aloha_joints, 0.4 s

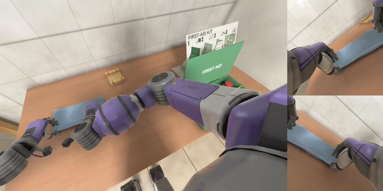R joints 79 5 -102 99 3 -97 105, 445 92 44, 28 -3 -96, 96 -8 28, 22, tips 15 28 124, 24 66 125, 6 65 125, -10 40 66. L joints 33 70 -49 117 -5 -38 78, 460 287 42, 31 -2 -95, -95 7 -31, 22, tips 15 -28 124, 24 -65 125, 6 -65 126, -10 -40 66. Torso joints 467. Base. Head -25 55. Camera 135 -30 544, 52 -24 -82, -42 -91 0
[0.577, 1.221, -0.854, 2.034, -0.090, -0.667, 1.368, 0.23, 0.015, -0.028, 0.124, 0.024, -0.065, 0.125, 0.006, -0.065, 0.126, -0.010, -0.040, 0.066, 1.374, 0.090, -1.784, 1.720, 0.059, -1.685, 1.832, 0.23, 0.015, 0.028, 0.124, 0.024, 0.066, 0.125, 0.006, 0.065, 0.125, -0.010, 0.040, 0.066, 0.467, 0.000, 0.000, 0.000, -0.437, 0.959]

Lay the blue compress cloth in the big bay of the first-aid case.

[0.890, 1.287, -0.945, 2.103, 0.612, -0.899, 0.938, 0.23, 0.015, -0.028, 0.125, 0.024, -0.066, 0.125, 0.006, -0.065, 0.126, -0.010, -0.040, 0.066, 1.474, 0.141, -1.606, 1.748, 0.442, -1.527, 1.524, 0.51, 0.015, 0.014, 0.124, 0.024, 0.079, 0.125, 0.006, 0.080, 0.125, -0.010, 0.040, 0.066, 0.468, 0.000, 0.000, 0.000, -0.435, 0.959]
